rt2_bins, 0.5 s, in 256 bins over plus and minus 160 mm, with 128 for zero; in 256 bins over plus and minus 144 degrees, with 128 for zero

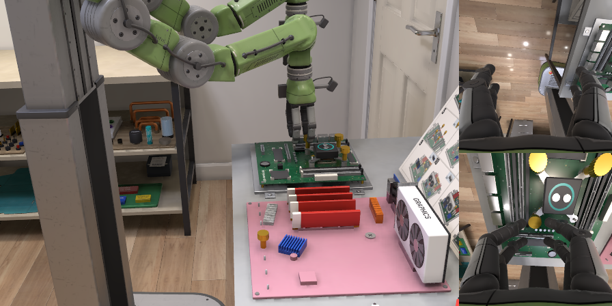R 436 85 69, 2 2 -100, 15 -99 -1, 29, tips 18 -22 147, 18 23 147, -18 22 146, -18 -23 146. L 435 356 168, 0 0 -100, 13 -99 0, 126, tips 18 74 147, 18 -74 147, -18 -74 147, -18 74 147. Base. Camera 368 -1186 588, -8 91 -41, 100 7 -4

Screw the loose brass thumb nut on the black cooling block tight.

0 136 118 126 127 129 177 196 128 128 128 128 128 128 128 128 128 128 128 128 128 128 128 128 128 128 0 128 128 128 128 128 128 128 128 128 128 128 128 128 128 128
